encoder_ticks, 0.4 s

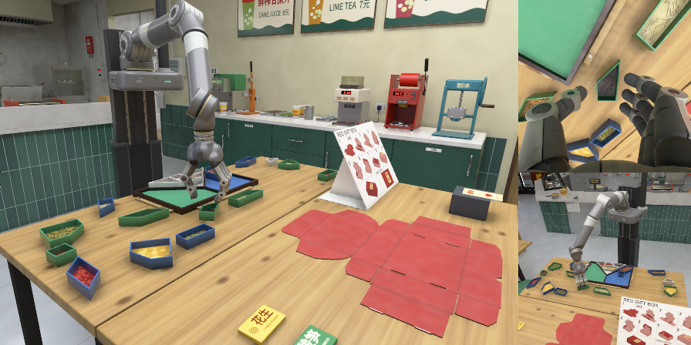R joints -14 74 -22 72 23 47 -83, 709 14 80, 1 2 -100, 64 77 2, 62, tips 0 -44 176, 30 41 178, 0 41 178, -30 41 178. Torso joints 976. Base. Camera 1636 -419 448, -79 54 -28, 56 83 2
1890,2888,1802,2865,2310,2582,1104,62,0,-44,176,30,41,178,0,41,178,-30,41,178,976,0,0,2048

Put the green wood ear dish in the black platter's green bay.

1908,2922,1806,2804,2294,2603,1091,62,0,-44,176,30,41,178,0,41,178,-30,41,178,977,0,0,2048
